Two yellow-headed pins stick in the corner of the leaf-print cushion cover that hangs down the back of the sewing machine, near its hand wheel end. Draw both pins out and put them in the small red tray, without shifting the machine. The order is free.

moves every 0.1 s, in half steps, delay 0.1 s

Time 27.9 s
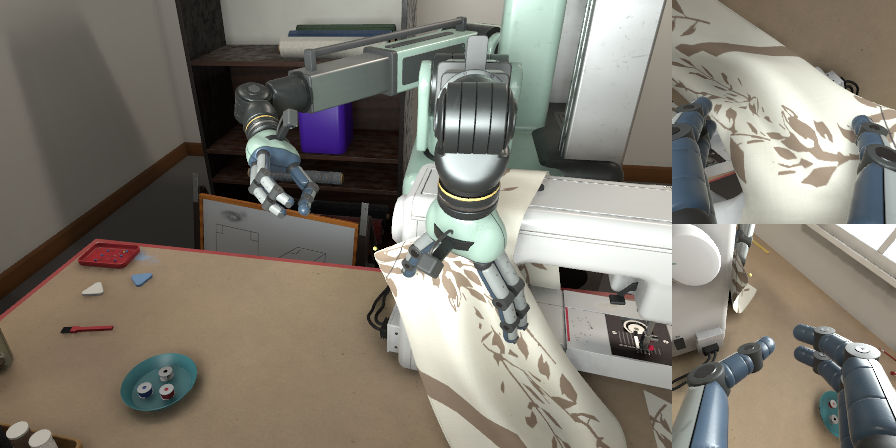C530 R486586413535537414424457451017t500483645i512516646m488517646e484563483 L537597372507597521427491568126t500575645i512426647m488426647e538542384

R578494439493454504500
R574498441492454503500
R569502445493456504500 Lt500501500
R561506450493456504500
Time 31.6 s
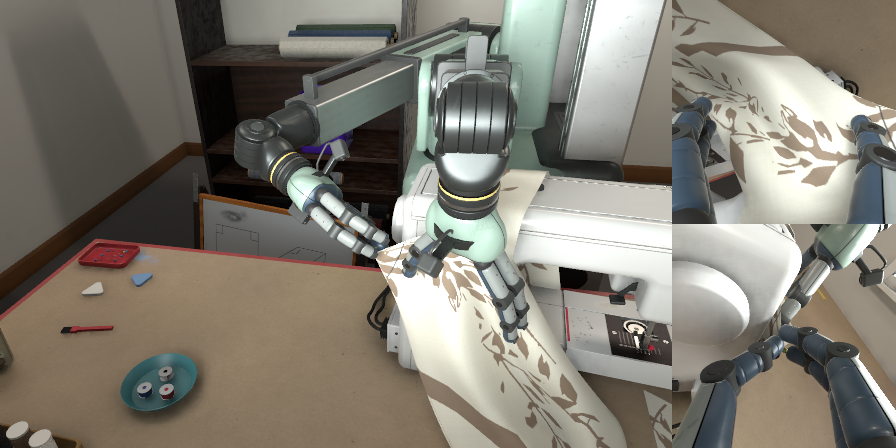C530 R512589391569534437456450425000t500492646i512503647m488509647e486567449 L537597372507597521427491568126t500574646i512426647m488426647e538542384

Rt500506498i500497498m500495498 L500498504t500502499
Rm500495498
Lt500502499
hold
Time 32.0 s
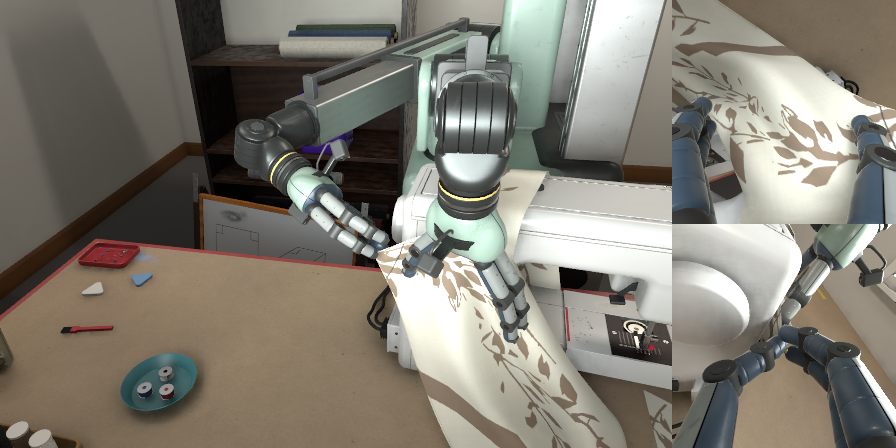C530 R512589391569534437456450425000t500493645i512503646m488508647e486567449 L537597372507597521427491568126t500574646i512426647m488426647e538542384

R496496505
R493496504m500495498
R492494505
R489494505
R488492507
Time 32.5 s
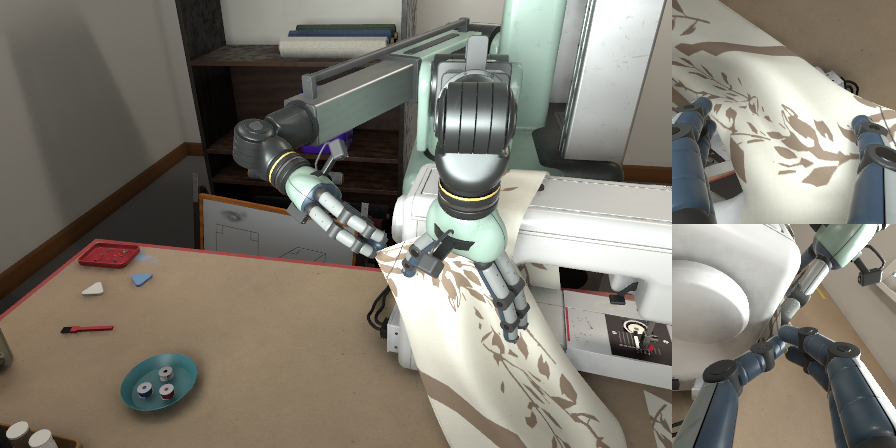C530 R512589391569534437456450425000t500493646i512503646m488508647e485566449 L537597372507597521427491567126t500575645i512426647m488426647e538542384

R488492507 Lt500501500
R488492507
R487492506
hold
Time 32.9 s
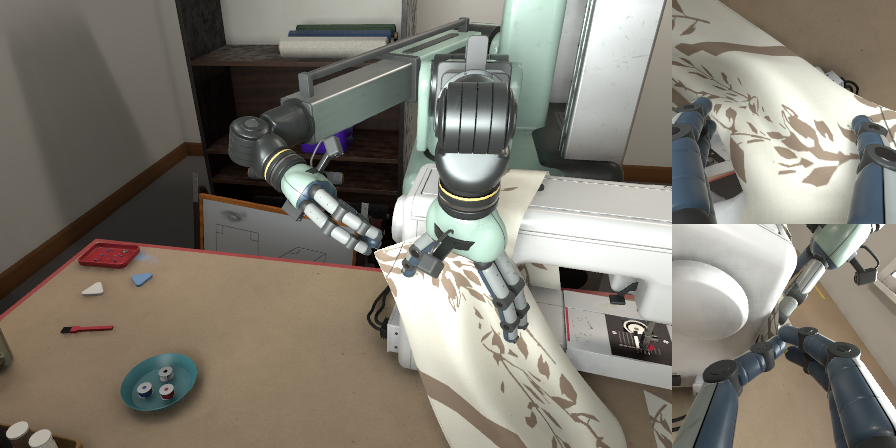C530 R510588392569534437456450425000t500493646i512503646m488508647e484566450 L537597372507597521427491567126t500575646i512426647m488426647e538542384

R493496504
hold
hold
hold
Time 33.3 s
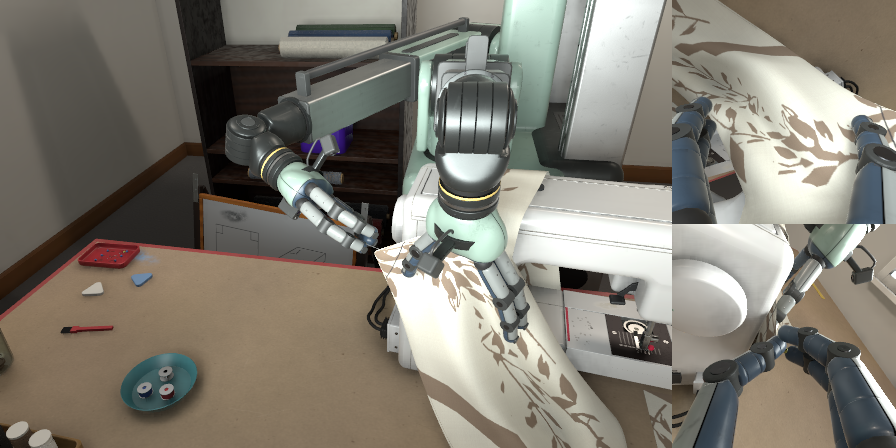C530 R509588392569534437456450425000t500493646i512503646m488508647e483565450 L537597372507597521427491567126t500575646i512426647m488426647e538542384

R494496506
R489494509
R486490511500502500500
R481490512 Lt500501499
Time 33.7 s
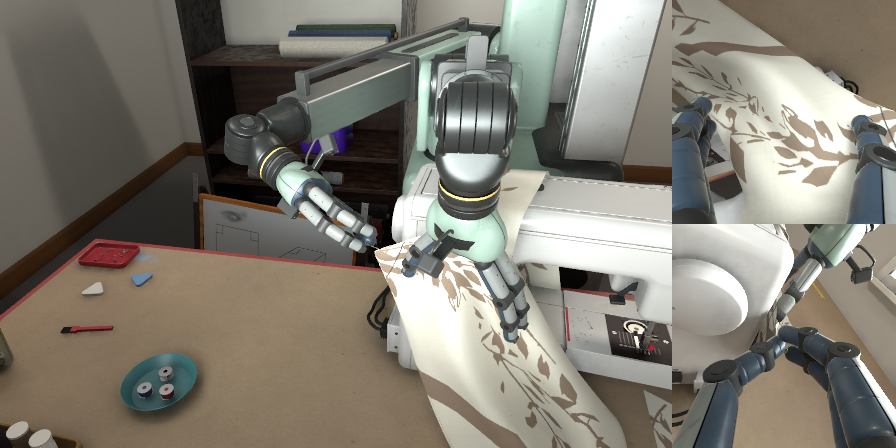C530 R508587393569534437456450425000t500493646i512503646m488508647e482565450 L537597372507597521427491567126t500575646i512426647m488426647e538542384

R480488513500504500500
R478488514
R476486518498504501500
R472484520500506500500
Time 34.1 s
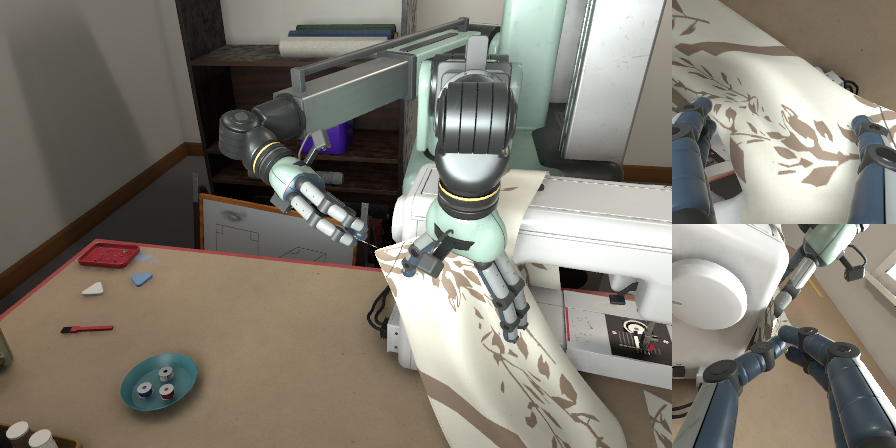C530 R505586394568535436455450426000t500494645i512503646m488508647e480564452 L537597372507597521427491567126t500574645i512426647m488426647e538542384

R462482529501518497500 Lt500501500
R450480536502530496500
R439482546504540495500 Lt500500501
R432484553505544497500
